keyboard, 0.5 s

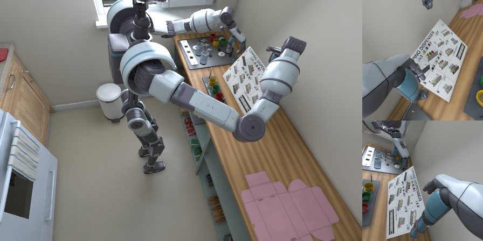R 576 783 927, 1 100 0, 34 0 94, 119, tips 21 -14 152, 30 130 154, 6 130 155. L 451 924 1256, 1 100 -1, -93 1 36, 31, tips 21 -32 153, 30 -84 155, 6 -84 155. Base. Camera 2012, 6 83 56, 100 -7 0

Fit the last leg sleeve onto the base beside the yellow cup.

L> d29 r5 w116 e1 x1
